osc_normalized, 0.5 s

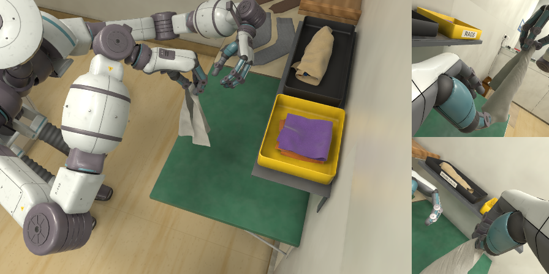R 708 72 1205, 30 11 -95, 89 32 32, 0, tips 20 52 153, 32 65 155, 6 64 154. L 737 254 1077, -49 -66 -57, -73 67 -15, 41, tips 22 -27 153, 30 -88 154, 6 -89 155. Base. Camera 962 -535 1918, -19 53 -83, 95 32 -1

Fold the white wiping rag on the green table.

[0.000, 0.000, 0.000, 0.000, 0.000, 0.000, 1.00, 0.000, 0.000, 0.000, 0.000, 0.000, 0.000, 0.000, 0.000, 0.000, 0.000, 0.000, 0.000, 0.000, 0.000, 0.000, 0.32, 0.000, 0.000, 0.000, 0.000, 0.000, 0.000, 0.000, 0.000, 0.000, 0.000, 0.000, 0.000]
